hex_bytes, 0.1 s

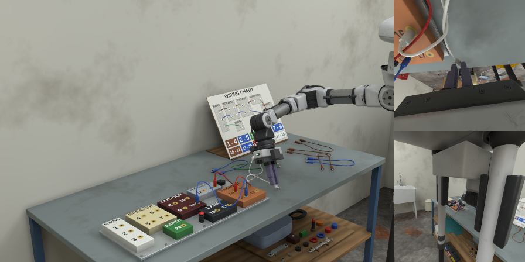R 270 708 1632, 18 90 -40, 74 14 66, 10. Base. Camera 772, -1 30 95, 100 2 0

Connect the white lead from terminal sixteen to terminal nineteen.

7D27FD7C079688E81EFF8800800800
